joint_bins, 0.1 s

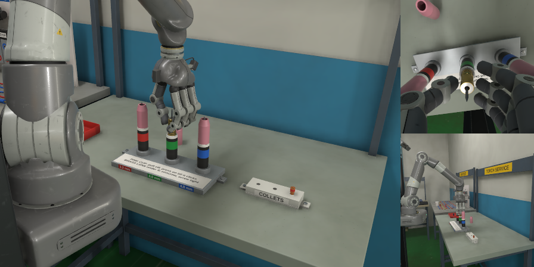R joints -48 15 -37 119 -4 58 78, 489 112 147, 0 0 -100, 0 -100 0, 28, tips 0 -27 176, 30 24 178, 0 25 178, -30 24 178. Torso joints 716. Camera -243 -601 570, 70 58 -41, 65 -76 3

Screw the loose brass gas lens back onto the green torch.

136 127 136 128 126 128 90 47 128 128 128 128 128 128 128 128 128 128 128 128 128
